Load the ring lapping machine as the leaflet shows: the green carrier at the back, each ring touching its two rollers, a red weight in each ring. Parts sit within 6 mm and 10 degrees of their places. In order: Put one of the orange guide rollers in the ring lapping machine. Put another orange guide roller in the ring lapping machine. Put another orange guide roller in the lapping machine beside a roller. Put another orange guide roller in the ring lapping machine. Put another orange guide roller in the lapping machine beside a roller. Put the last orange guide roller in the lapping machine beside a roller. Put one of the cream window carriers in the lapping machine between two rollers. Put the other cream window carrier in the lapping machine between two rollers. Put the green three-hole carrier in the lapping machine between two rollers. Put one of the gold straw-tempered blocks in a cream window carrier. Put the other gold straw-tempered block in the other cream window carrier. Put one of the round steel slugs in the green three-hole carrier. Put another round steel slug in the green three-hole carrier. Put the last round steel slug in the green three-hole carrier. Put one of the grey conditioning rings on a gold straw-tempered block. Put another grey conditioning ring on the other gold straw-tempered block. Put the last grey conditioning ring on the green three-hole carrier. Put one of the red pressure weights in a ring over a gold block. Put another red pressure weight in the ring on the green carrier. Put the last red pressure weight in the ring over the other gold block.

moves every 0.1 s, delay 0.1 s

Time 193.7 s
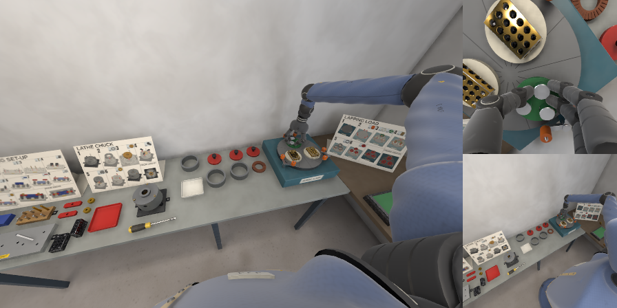C546 R611676451499600500419499559023t500478676i515524678m485523678e643541356 E488546

Rt500493500i500505500m500505500
Rt500492500i500505500m500506500
Rt500492501m500503500
R499497498t500491501i500507500m500504500
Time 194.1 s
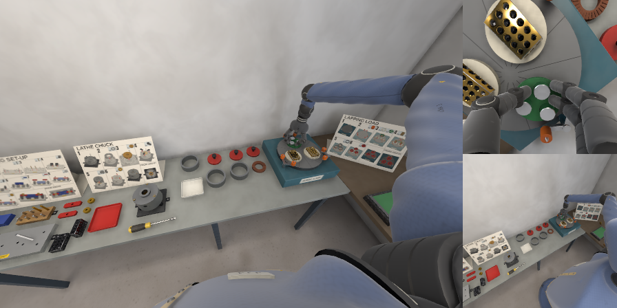C546 R611676450499600500419499559034t500471676i515528678m485529678e644541356 E488546

R499491498t500483500i500515499m500511500
R499483498t500479500i500520500m500519501
R496476497t500477500i500523500m500525500
R490473495t500477500i500525500m500527500
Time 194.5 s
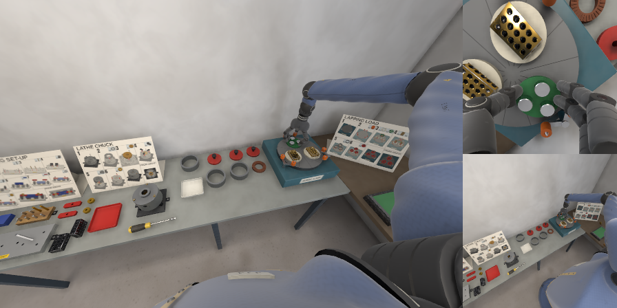C546 R611671450499600500419499559068t500452676i515544678m485542678e645540355 E488546

R477476489t500475500i500526500m500528499
R463481484t500478500i500521500m500522500
R455486481i500517500m500518500e494494504
R452492479t500491500e489496508
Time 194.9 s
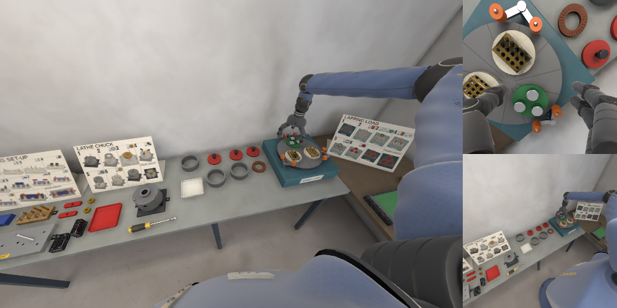C546 R599662445499600501419499559127t500424677i515573678m485573678e646536354 E488546

R451497478t500494500e487500510
R451499478e486502511
R452501478t500499500e486504511
R451503478t500501500e483505513
